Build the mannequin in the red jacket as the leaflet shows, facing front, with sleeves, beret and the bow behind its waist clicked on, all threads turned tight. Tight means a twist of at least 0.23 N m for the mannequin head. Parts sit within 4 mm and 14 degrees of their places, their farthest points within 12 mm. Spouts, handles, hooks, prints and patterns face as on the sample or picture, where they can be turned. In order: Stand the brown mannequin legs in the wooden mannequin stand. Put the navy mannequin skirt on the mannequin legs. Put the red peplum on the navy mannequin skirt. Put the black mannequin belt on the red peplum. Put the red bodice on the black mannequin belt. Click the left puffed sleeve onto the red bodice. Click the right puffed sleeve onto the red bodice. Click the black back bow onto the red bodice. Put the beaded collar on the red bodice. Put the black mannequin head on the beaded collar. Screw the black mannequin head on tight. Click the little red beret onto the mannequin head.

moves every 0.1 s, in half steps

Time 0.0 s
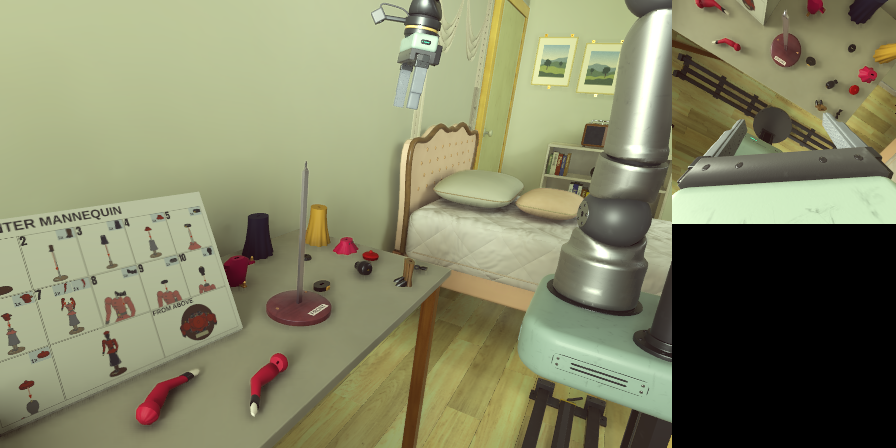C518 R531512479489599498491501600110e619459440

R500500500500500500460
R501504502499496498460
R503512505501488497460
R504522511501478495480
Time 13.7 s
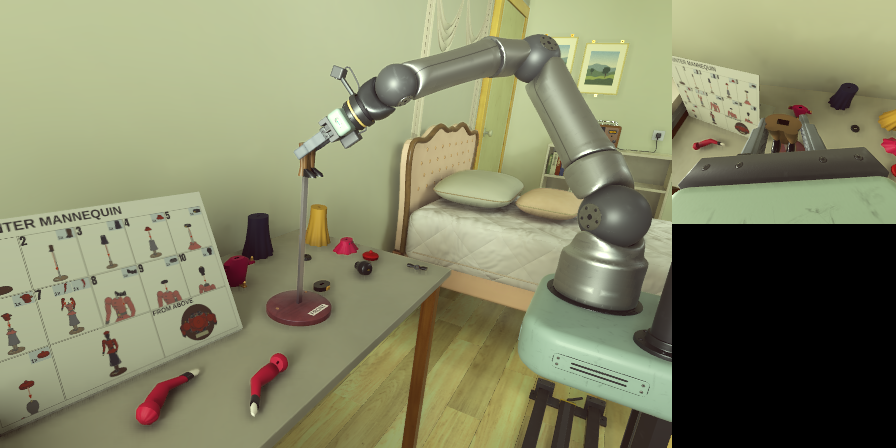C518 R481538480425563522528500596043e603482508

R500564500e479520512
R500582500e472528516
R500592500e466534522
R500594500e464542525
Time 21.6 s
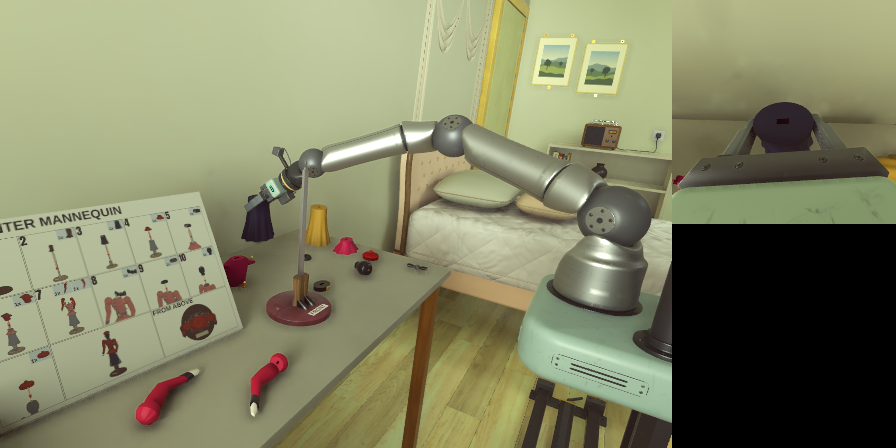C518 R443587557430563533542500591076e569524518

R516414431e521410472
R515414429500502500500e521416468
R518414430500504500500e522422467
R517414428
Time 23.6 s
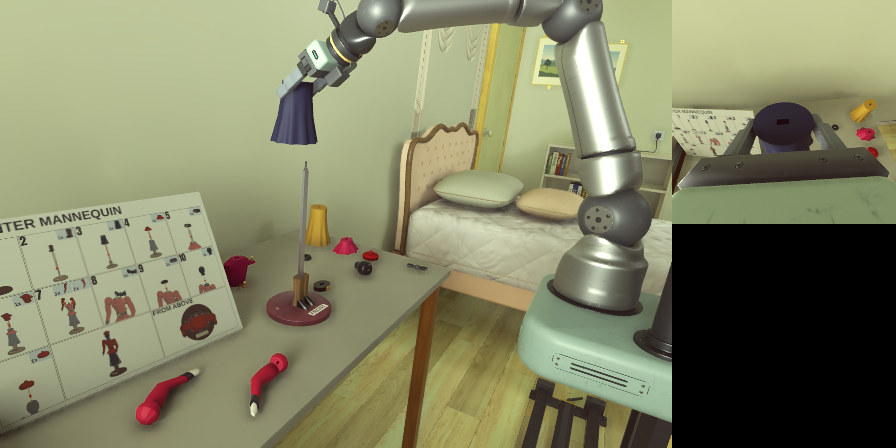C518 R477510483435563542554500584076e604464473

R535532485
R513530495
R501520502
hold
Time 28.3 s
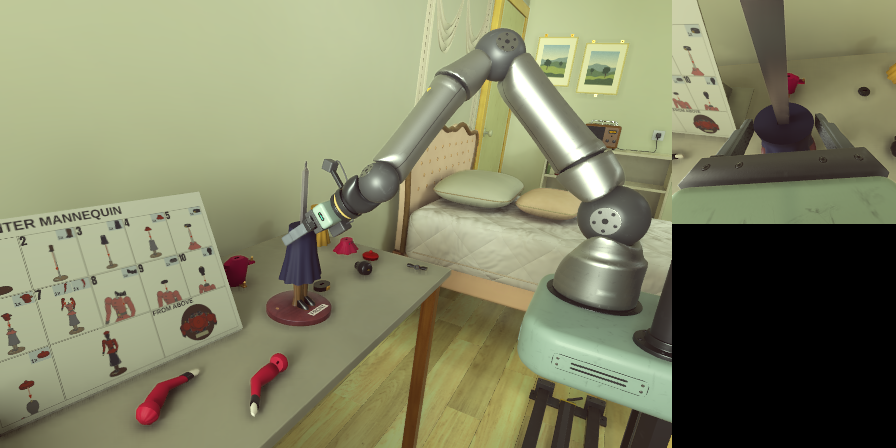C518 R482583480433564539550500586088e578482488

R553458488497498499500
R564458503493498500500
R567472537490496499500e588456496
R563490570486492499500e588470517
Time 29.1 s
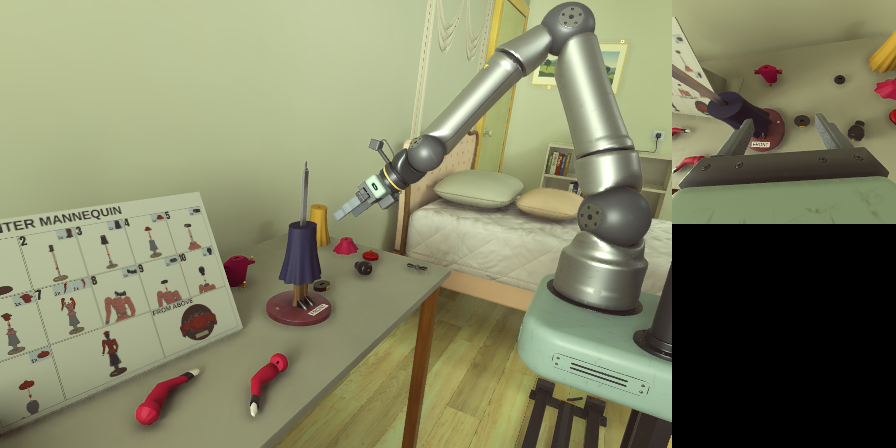C518 R506575498432570523543513589088e611469492

R542520598486494499500
R532526601489496497500
R524534602492498498500
R514538600495500499500
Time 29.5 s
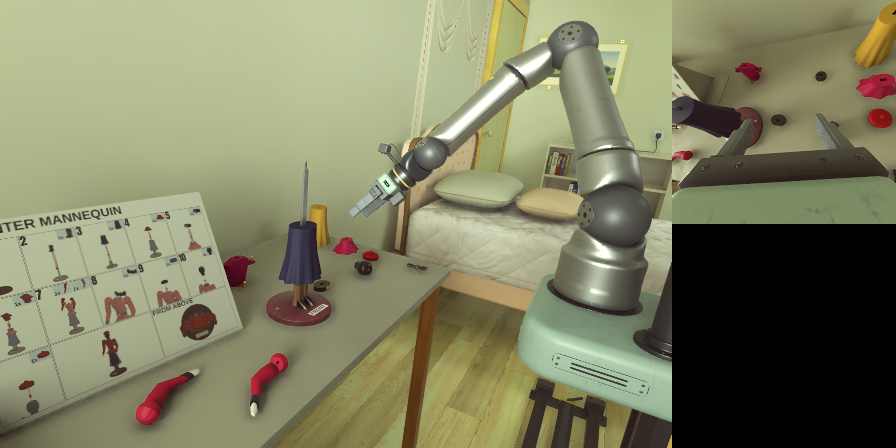C518 R515581523432573512539522589088e620476506

R507544602496504498500
R501548598499506498500
R498550600503510498500
R494550602508512498500
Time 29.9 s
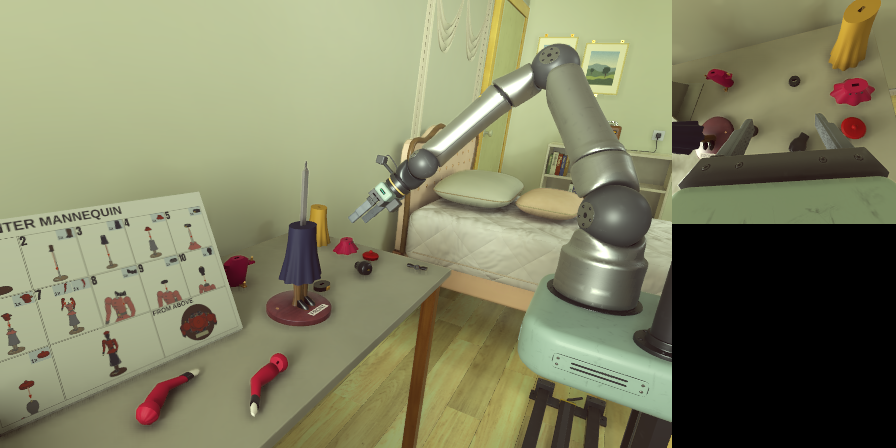C518 R516591545434574514543522587088e617486517

R490552600512516500500
R491552602514520501500e488564551
R493550605519522501500
R494548598522524501500
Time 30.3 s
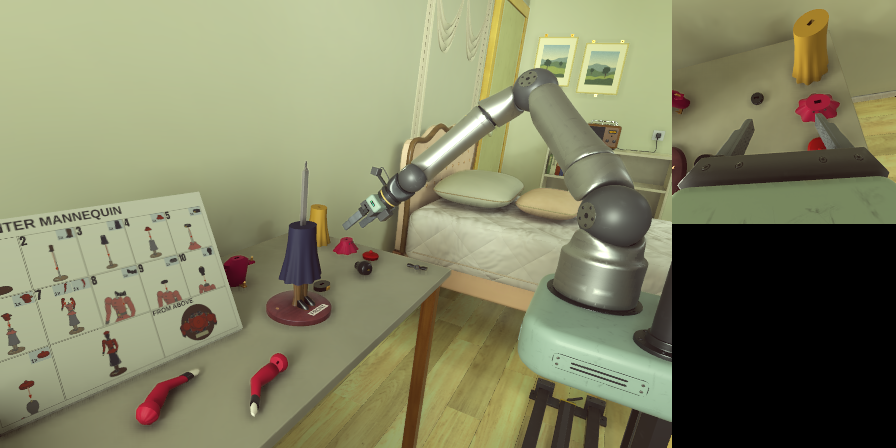C518 R514603568437572530555513583088e613499527

R494538582524526502500
R496526562524524502500
R497512539519518501500
R499504522513514502500
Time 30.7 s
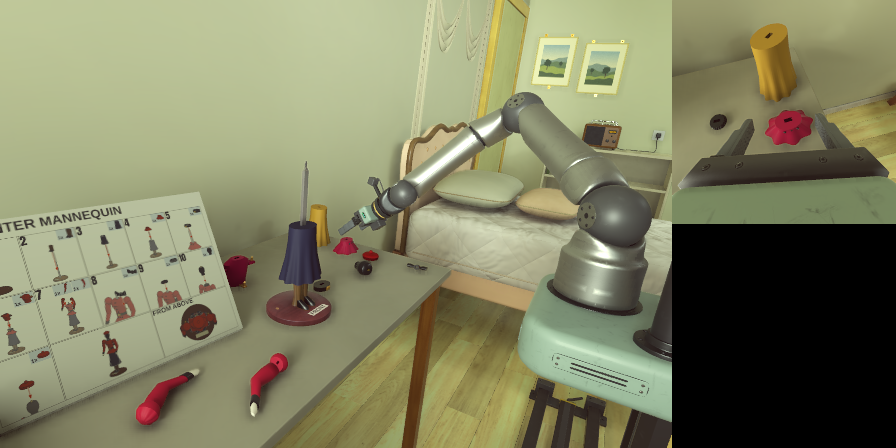C518 R514609581442565549567503575088e612511534

R500500507
hold
hold
hold
hold
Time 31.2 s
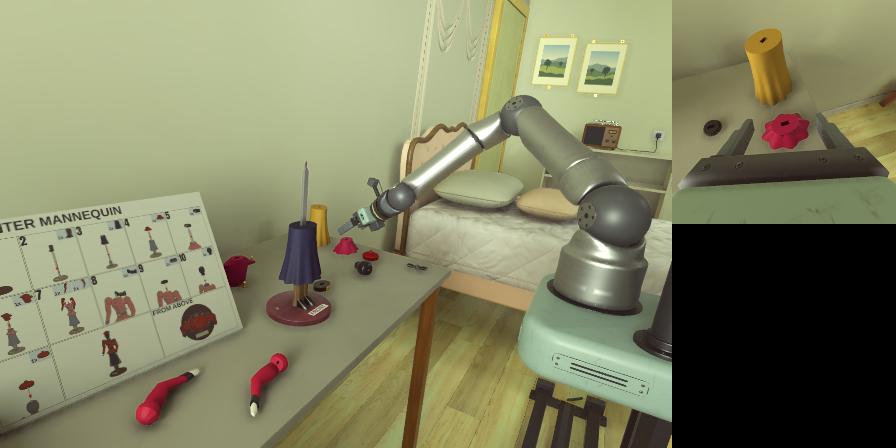C518 R513610583444563554570500572088e612513535

R495514507500500500477
R489530513
R486536515
R486532512
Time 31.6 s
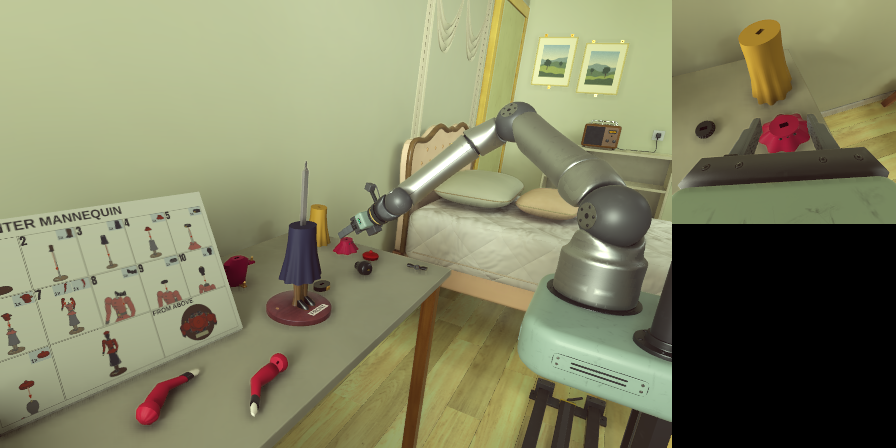C518 R512615585444563554570500572065e610518536

R489526509
R492518507
R498510504
R499504503
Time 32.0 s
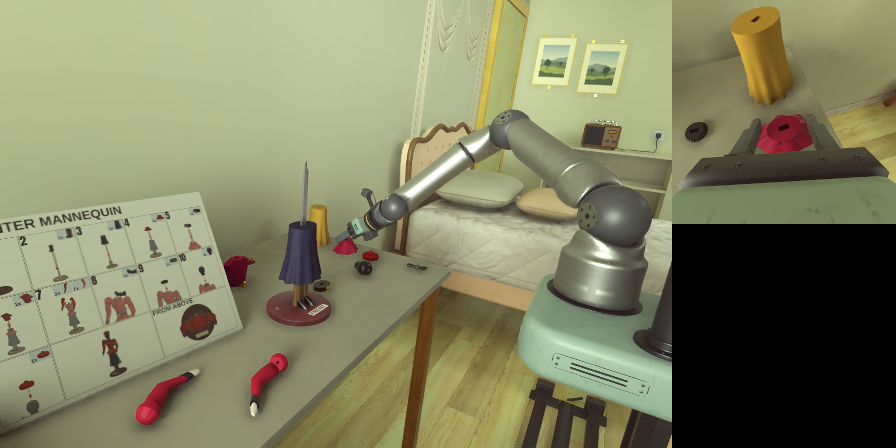C518 R510619587444563554570500572065e608522537

hold
hold
R500500500500502500483
hold
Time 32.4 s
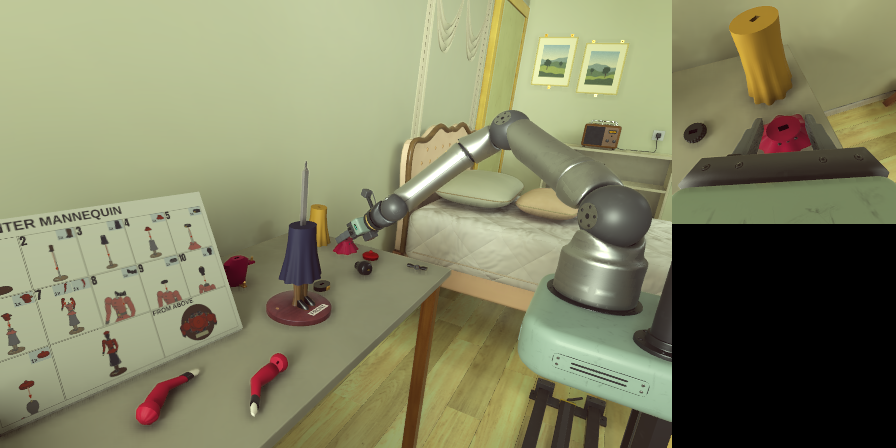C518 R510619587445563555570500571059e608522537

hold
hold
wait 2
R500476500500500500497
R501452497
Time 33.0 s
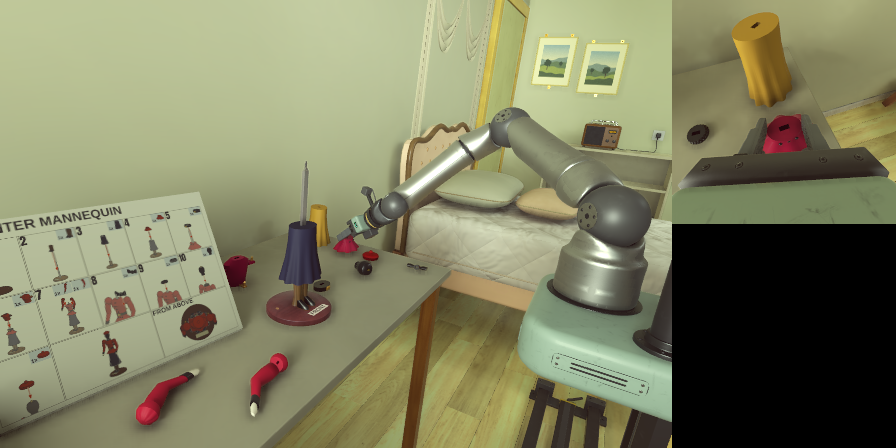C518 R510615587445563555570500571049e608520537

R496434484
R490428467
R485422446
R483422434
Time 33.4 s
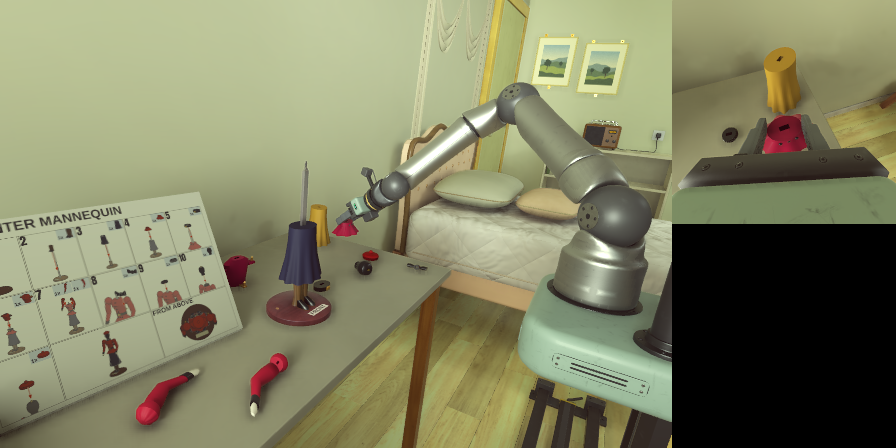C518 R508600578445563555570500571049e607506530

R481422430
R481422426
R481422426500502500500e489432437
R481422426e492436433
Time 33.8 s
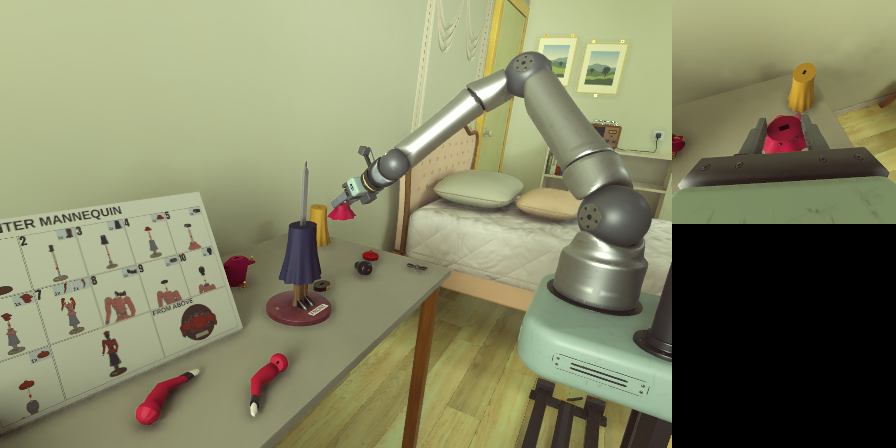C518 R503582562445563555571500570049e604490517

R482422428e493438431
R482422428e493440428
R480422429e498446428
R480422429500502500500e501454428
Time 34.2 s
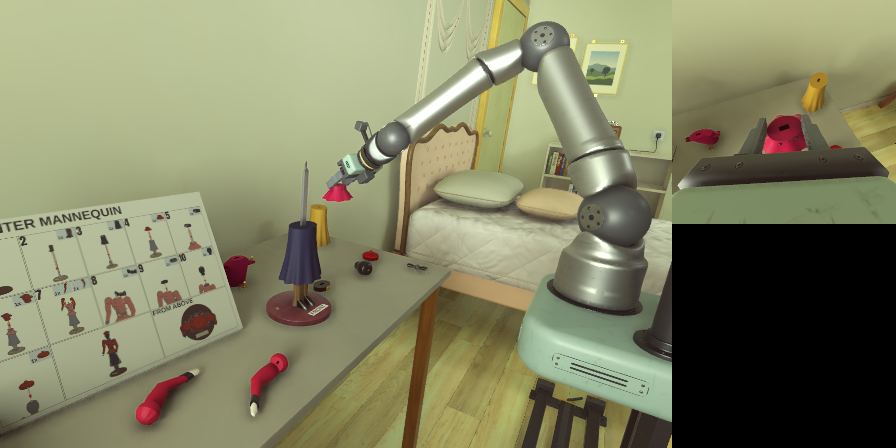C518 R499565546445563555571500570049e603477501

R481424426e504458431
R481422426e507462436
R482422428e510468441
R482422428e510474446
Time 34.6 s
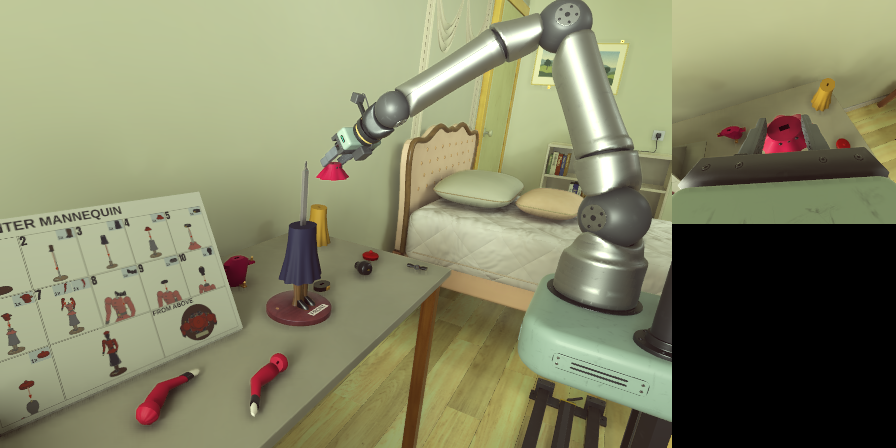C518 R495548530446563556572500570049e605468487

R481424426499502498500e511480450
R481424426e509484456
R479428422e506486462
R479432422
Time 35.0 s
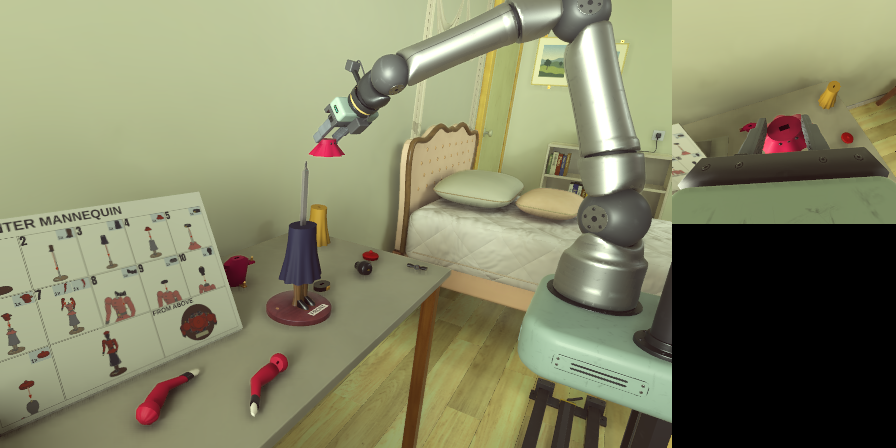C518 R491534515447563556572500569049e607464476

R475440415
R473452409500502500500
R472474403
R470496404
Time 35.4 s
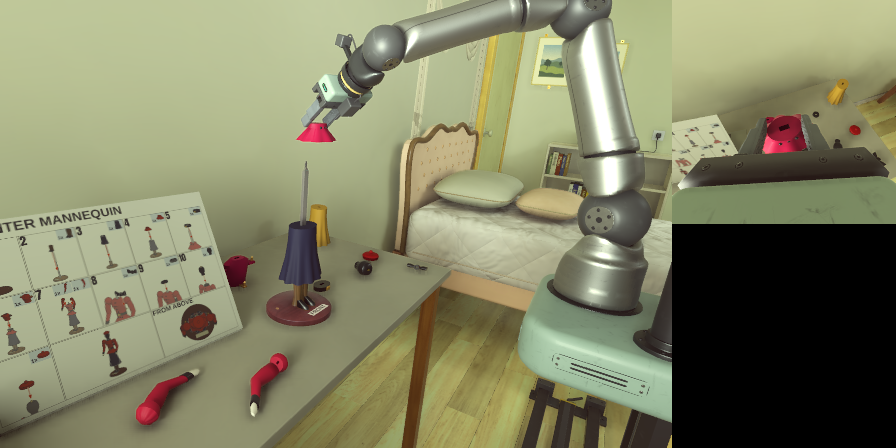C518 R485523492447563557573500568049e604463471

R474516418
R479528438e460514507
R487532466e471512510
R496530489e485508506
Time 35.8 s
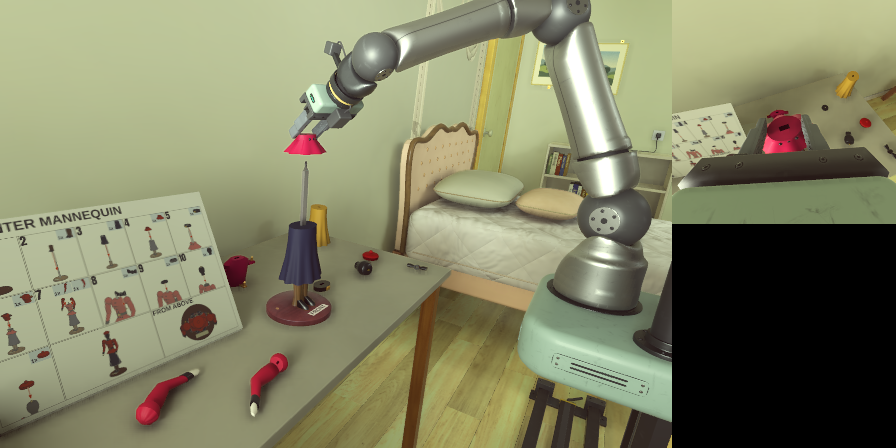C518 R481529481447563557573500568049e596466472

R502518499
hold
hold
hold
R500504500
